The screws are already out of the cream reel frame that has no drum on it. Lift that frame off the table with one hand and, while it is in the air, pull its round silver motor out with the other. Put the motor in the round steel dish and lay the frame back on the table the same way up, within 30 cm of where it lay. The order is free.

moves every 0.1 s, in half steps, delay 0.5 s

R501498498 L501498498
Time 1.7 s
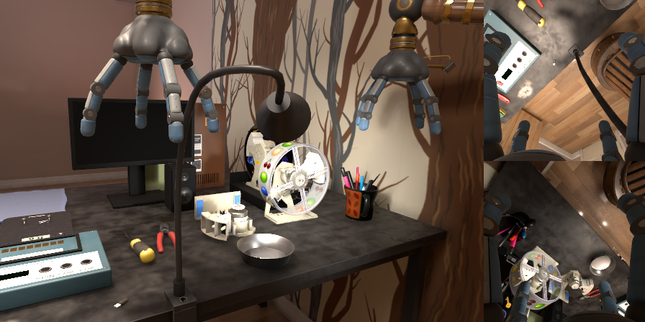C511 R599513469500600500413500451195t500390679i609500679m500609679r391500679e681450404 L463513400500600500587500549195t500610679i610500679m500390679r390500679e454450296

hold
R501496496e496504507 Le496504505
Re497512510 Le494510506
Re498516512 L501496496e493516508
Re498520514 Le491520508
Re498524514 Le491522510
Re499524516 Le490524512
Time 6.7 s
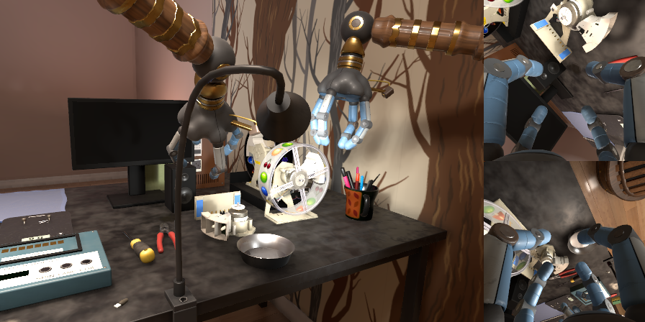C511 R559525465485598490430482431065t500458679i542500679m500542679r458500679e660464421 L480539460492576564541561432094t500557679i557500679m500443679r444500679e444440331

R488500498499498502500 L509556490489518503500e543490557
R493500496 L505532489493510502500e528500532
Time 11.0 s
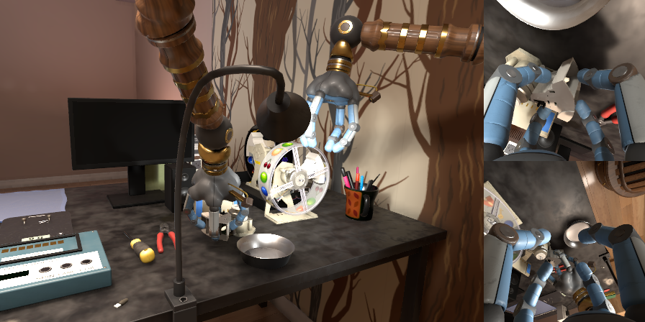C511 R552527465482597487434478428065t500458679i542500679m500542679r458500679e656464422 L486584464500592540501540408061t500539678i540500678m499459679r462501678e476449358

L499474491
L498456480501506498500
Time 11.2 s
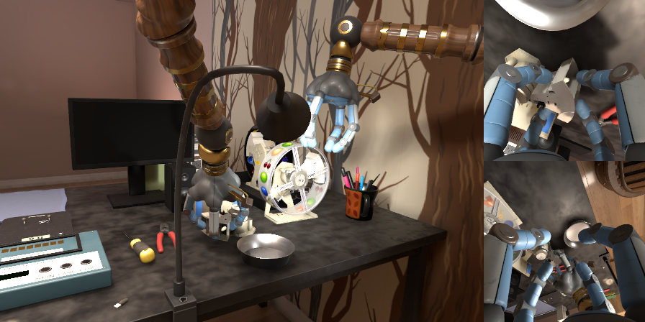C511 R552527465482597487434478428065t500458679i542500679m500542679r458500679e656464422 L486584464500592540501540408059t500538677i539501678m499460678r463501677e476449358

L496440465499512498500e437454481
L492430443495516494500e421444470
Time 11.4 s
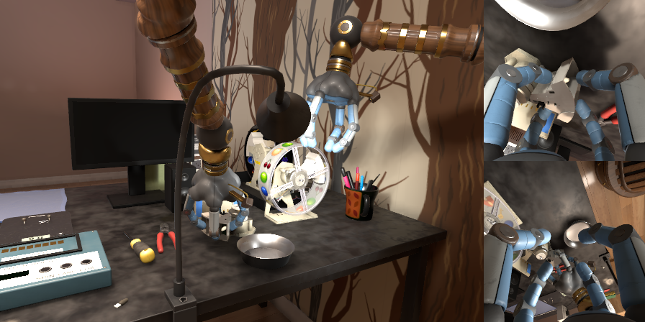C511 R552527465482597487434478428065t500458679i542500679m500542679r458500679e656464422 L486584465500592540501540408058t500538677i539501678m499460678r463501677e476449358

L491430426494522494500e417444458
L489440421494526494500e427454457
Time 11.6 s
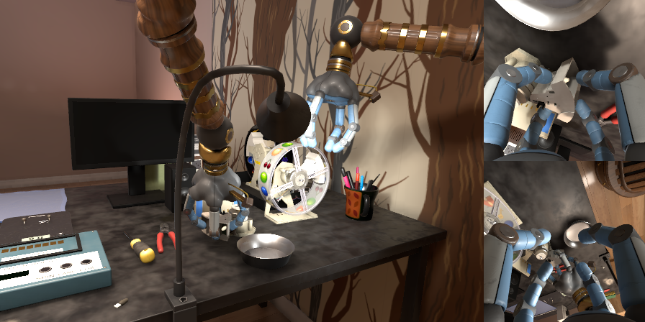C511 R552527465482597487434478428065t500458679i542500679m500542679r458500679e656464422 L486583464500592540501540408059t500538677i539501678m500460678r464501677e475448358

L492454431494526492500e444466458
L496470451496518493500e467486471
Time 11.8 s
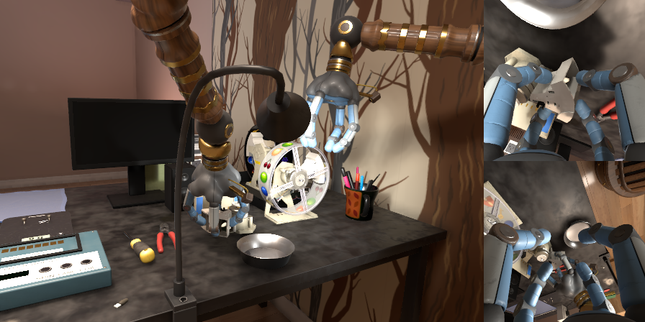C511 R552527465482597487434478428065t500458679i542500679m500542679r458500679e656464422 L486578462501592539498539408059t500538677i539501678m500460678r464501677e466442356

L501486477497508495500e489500488
L502494494e502506501
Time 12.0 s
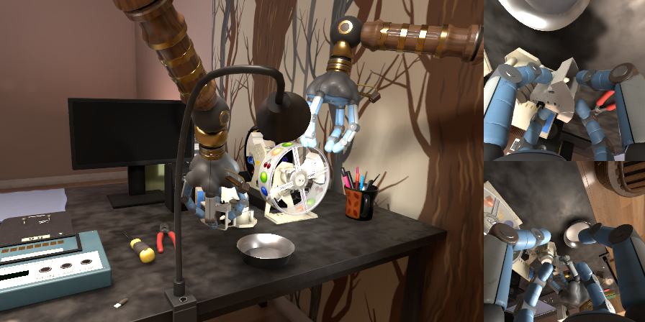C511 R552527465482597487434478428065t500458679i542500679m500542679r458500679e656464422 L485570456504593536493536407058t500538677i539501678m500460678r464501677e457435352

hold
hold
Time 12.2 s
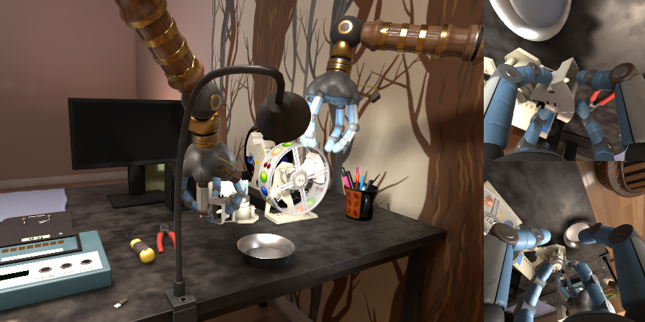C511 R552527465482597487434478428065t500458679i542500679m500542679r458500679e656464422 L484566449508594534486534407058t500538677i539501678m500460678r464501677e453432349

Li453498470m502547470r542498473
L499494496505500497500
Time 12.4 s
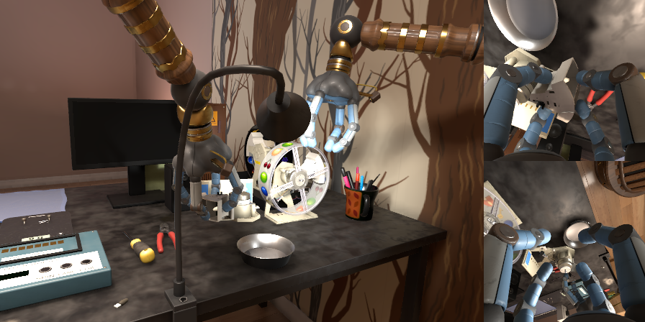C511 R552527465482598487434478428065t500458679i542500679m500542679r458500679e656464422 L484563444512594531480533408058t500538677i539501678m500460678r464501677e449429346

hold
hold
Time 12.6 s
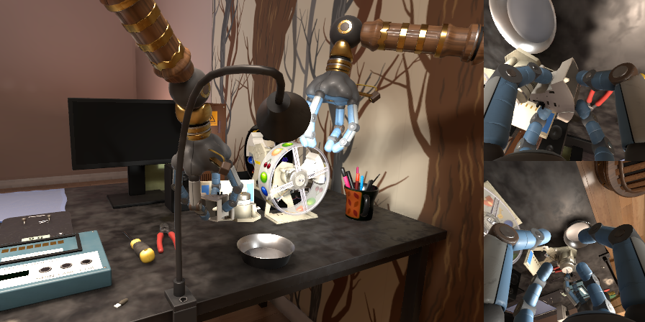C511 R552527465482598487434478428065t500458679i542500679m500542679r458500679e656464422 L484563443513595530479532407058t500538677i539501678m500460678r464501677e448429346

L501496496
hold
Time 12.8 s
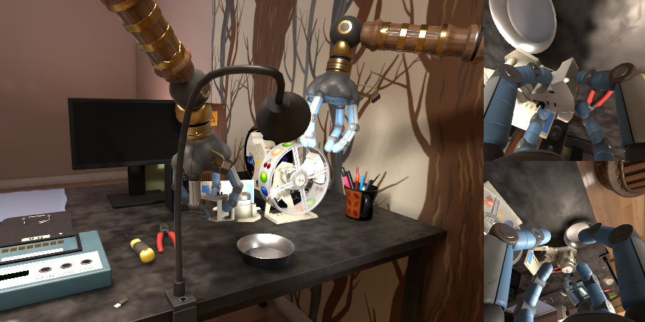C511 R552527465482597487434478428065t500458679i542500679m500542679r458500679e656464422 L484563443513595529479531407058t500538677i539501678m500460678r464501677e449429346

hold
R468504494497494503500
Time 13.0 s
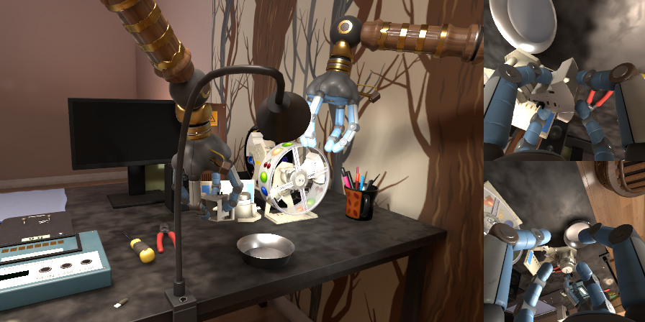C511 R552527465482597487434478428065t500458679i542500679m500542679r458500679e656464422 L484563443513594530480532408058t500538677i539501678m500460678r464501677e448429346

R434512490495490509500
R412518488495488511500e429490520
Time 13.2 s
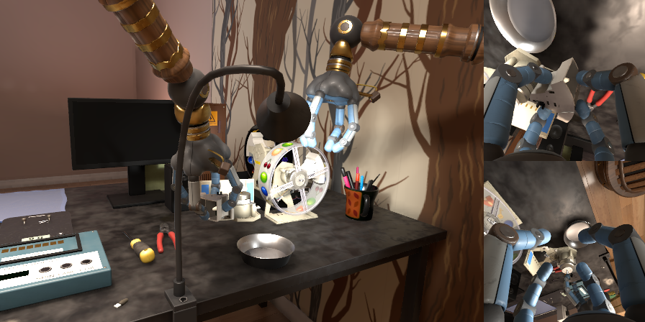C511 R552527465482598487434478428065t500458679i542500679m500542679r458500679e656464422 L483563443513594530480533408058t500538677i539501678m500460678r464501677e448429345

R405522488494486513500e421488520 Lm503547470r542497474
R404524487494486513500e414490514
R407528484495488511500e412492509
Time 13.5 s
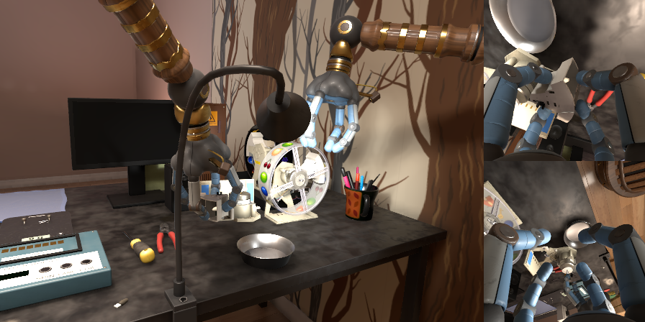C511 R552527465482598487434478428065t500458679i542500679m500542679r458500679e656464422 L483563443513594530480533408058t500538677i539501678m500460678r464501677e448429345

R409536483495490511500e409492504
R414544482496492511500e409494497
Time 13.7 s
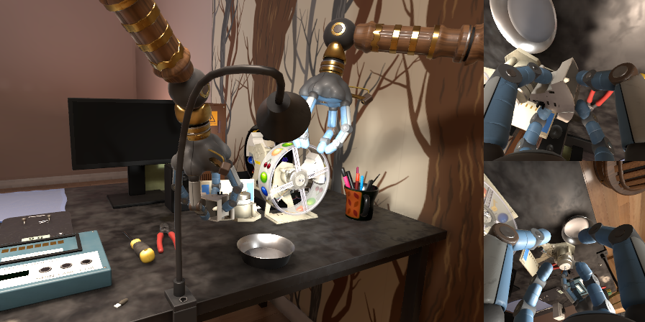C511 R545528464480597484438475426065t500458679i542500679m500542679r458500679e650464423 L484563443513594530480533408058t500538677i539501678m500460678r464501677e448429345

R424554481498492508500
R439562481500494506500
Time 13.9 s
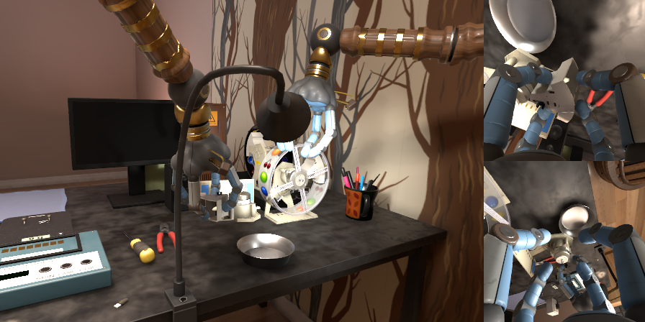C511 R532532463476595479444469423065t500458679i542500679m500542679r458500679e638462426 L483563443513594530480532408059t500538677i539501678m500460678r464501677e448429345

R457560483500498506500
R475554486 Lt500470483i452498469r541497474
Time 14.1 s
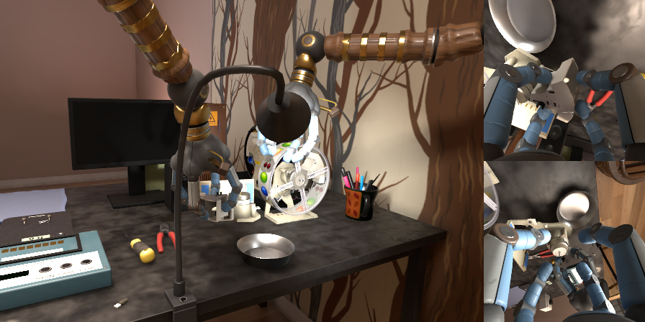C511 R521535461474593475449465422065t500458679i542500679m500542679r458500679e629461427 L483563443513594530480533408059t500538677i540501678m500460678r464501677e448429345

R489542488
R495532490502500501500
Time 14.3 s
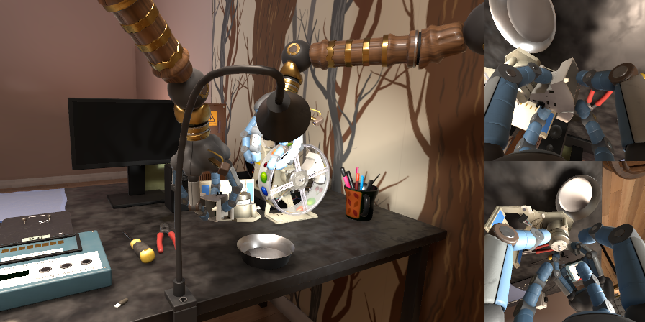C511 R514539460472592473452462421065t500458679i542500679m500542679r458500679e624461426 L483563443513594530480533408059t500538677i540501678m500460678r464501677e448429345

R498524493
R500518492 Lm504548469
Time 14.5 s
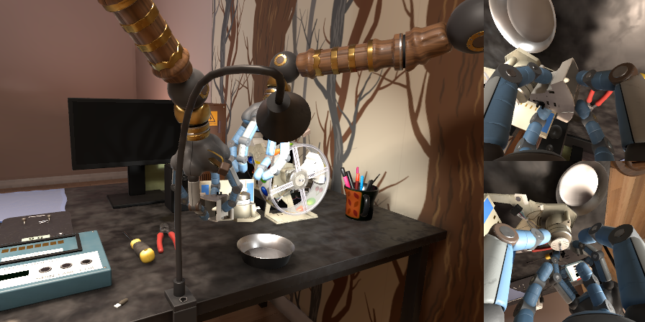C511 R505548457471591470456460420065t500458679i542500679m500542679r458500679e613461424 L483563443513594530480533408059t500538677i540501678m500460678r464501677e448429345

R502510494
hold
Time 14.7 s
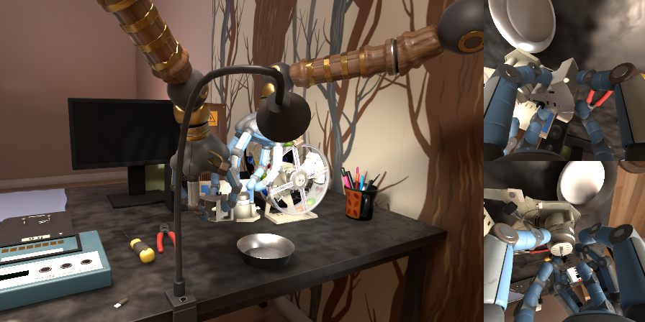C511 R503552456470591470456459420065t500458679i542500679m500542679r458500679e611462423 L483563443513594530480533408058t500538677i540501678m500460678r464500677e448429345

hold
hold
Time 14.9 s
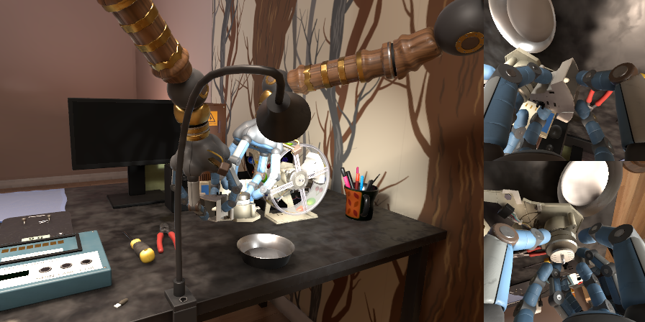C511 R502556456470591470456459420065t500458679i542500679m500542679r458500679e608462421 L483563443513594530480533408058t500538677i539501678m500459678r464500677e448429345

hold
hold
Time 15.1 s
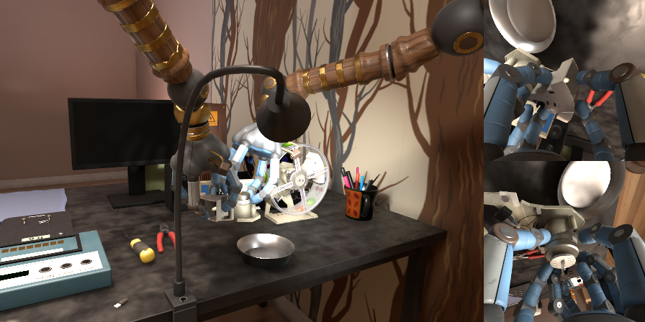C511 R502559455470591470456459420065t500458679i542500679m500542679r458500679e607463421 L483563443513594530480533408058t500538677i540501678m500459678r464500677e448429345

R505496497t500499500
Li452497469r540497476
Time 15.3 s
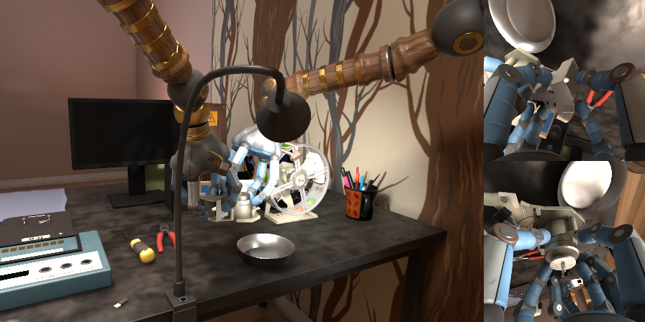C511 R502559455470591471456460420065t500458679i542500679m500542679r458500679e607463420 L483563443513594530480532408058t500537677i540501678m500459678r464500677e448429345

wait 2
R498496499t500501500
R493496502
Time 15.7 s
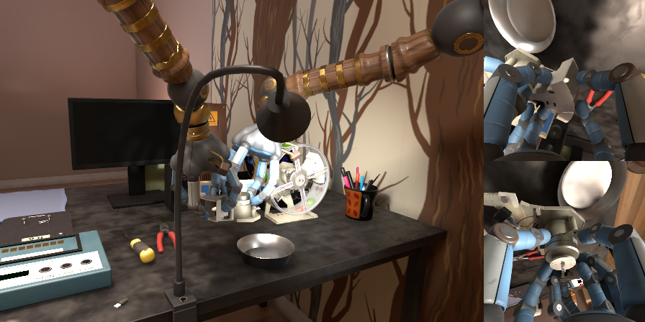C511 R502559455470591471456460420065t500457679i542500679m500542679r458500679e607463420 L483563443513594530480532408058t500537677i540501678m500459678r464500677e448429345

hold
Lt501471484i452497468m503549468
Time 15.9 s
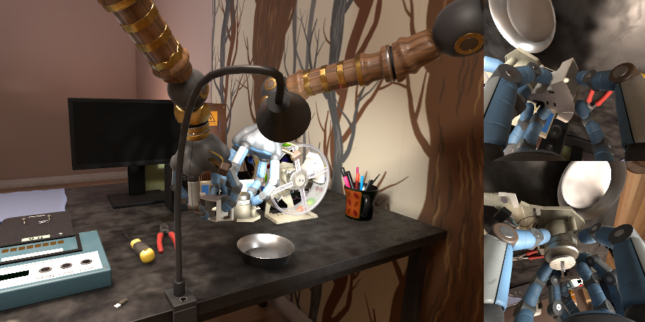C511 R502559455470591471456460420066t500457679i542500679m500542679r458500679e608463420 L483563443513594530480533408058t500537677i540501678m500459678r464500677e448429345

hold
hold
Rt500506500i495500500m499495500r505500500
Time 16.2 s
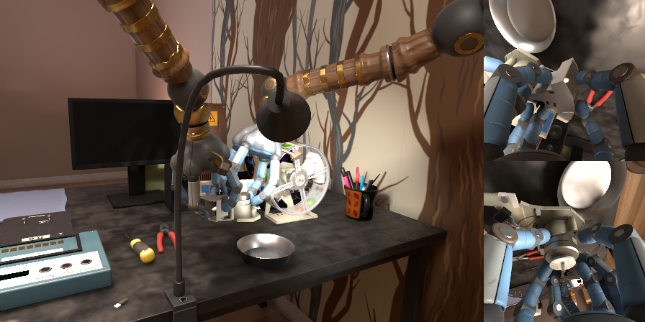C511 R502559455470591471456460420066t500457679i542500679m500542679r458500679e607463420 L483563443513594530480533408058t500537677i540501678m500459678r464500677e448429345

Rt500512500i489500500m499489500r511500500
Rt500500499i492500500m499488500r512500500
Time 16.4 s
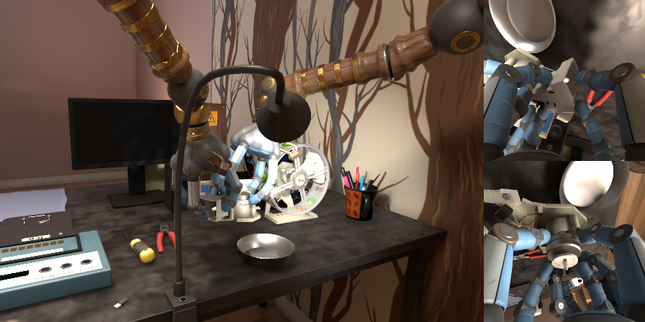C511 R501559455470591471456460420065t500457679i542500679m501542679r458500679e606462421 L483563443513594530480533408058t500537677i540501678m500459678r464500677e448429345

Rt500507497i490499496m500493497r507500497
Rt500521490i471498485m500477487r523500487
Rt500534482i456499472m500463475r539501474
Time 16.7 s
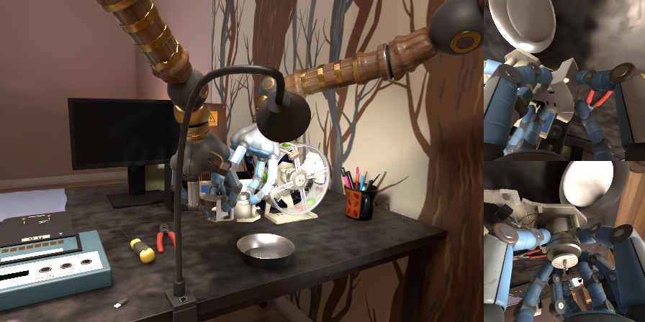C511 R501559455470591471456460420065t500457679i542500679m501542679r458500679e606462421 L483563443513594530480533408058t500538677i539501678m500459678r464500677e448429345

Rt500537479i451498466m501460472r543500470
Rm501462475
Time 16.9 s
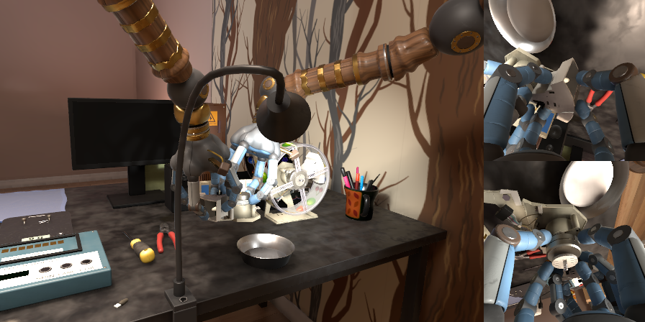C511 R501559456470591471456460420055t500462680i540501680m500536679r464500679e606462421 L483563443513594530480532408058t500538677i539501678m500460678r464501677e448429345

Ri454497467m502465478 Li453496469m505549468
Rt500534480r542498470
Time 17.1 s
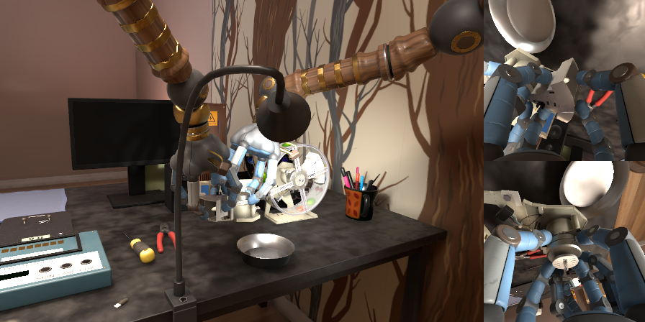C511 R501559455470591471456460420053t500460679i539501680m500533679r466500679e606462421 L483563443513594530480533408058t500538677i539501678m500460678r464501677e448429345

R501492496i454496467m503466479
R503484497
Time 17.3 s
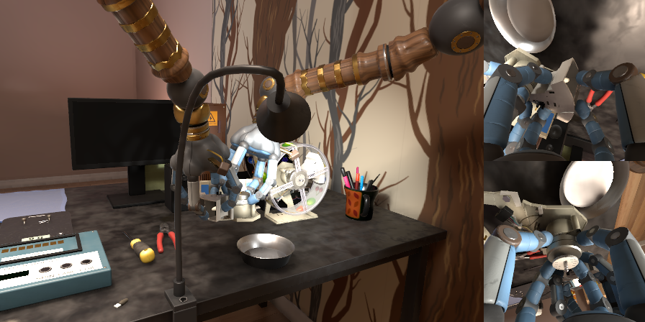C511 R501559456470591471455460420046t500463678i536502679m499529674r467501677e606462421 L483563443513594531480533408058t500538677i539501677m500460678r463501677e448429345

R503478497
R501474498 Li453497470m505548469r539496476
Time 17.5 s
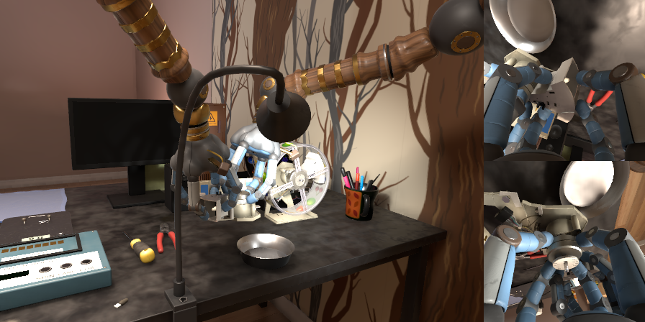C511 R501559456469591471455459420046t500463678i536502679m499529674r467501677e606462421 L483563443514594531480533408058t500538677i539500677m499460678r463501677e448429345

R501470498i454495467r543497470
R502470499e498484512
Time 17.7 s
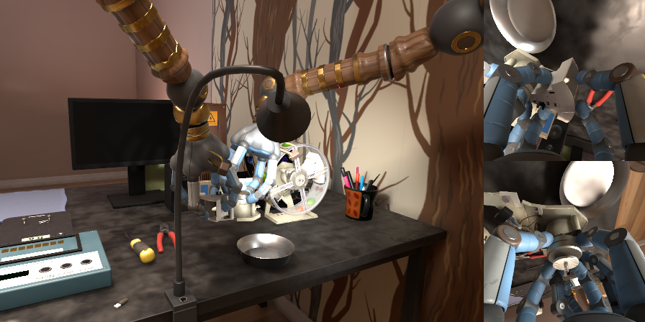C511 R501559456469591471455459420046t500463678i536502679m499529674r467501677e606462421 L483563443514594531480533408058t500538677i539500677m500460678r463501677e448429345

R506470502
R510458509i453495466m503466480r542495470
